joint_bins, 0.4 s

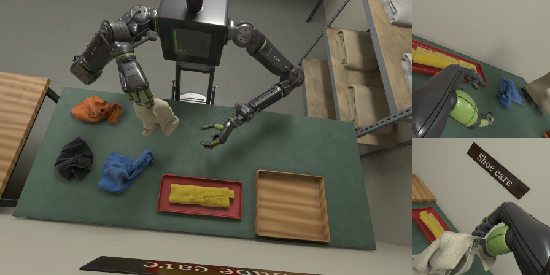R joints 78 36 -32 123 61 -92 37, 464 -101 412, 39 23 -89, 78 44 45, 0, tips 13 34 125, 23 46 124, 7 51 127, -10 43 56, -22 42 51. L joints 38 64 -59 120 41 -11 101, 463 100 156, 8 -94 -33, -100 -8 0, 57, tips 15 -11 124, 24 -83 126, 6 -83 125, -10 -40 66, -22 -39 60. Torso joints 458. Base. Camera 777 70 1005, -34 5 -94, -9 99 8

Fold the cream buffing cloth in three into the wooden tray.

90 148 118 154 109 157 134 0 128 128 128 128 128 128 128 128 128 128 128 128 128 128 128 128 128 128 128 128 127 128 152 128 128 128 128 128 128 128 128 128 128 128 128 128 128 128 128 128 128 128
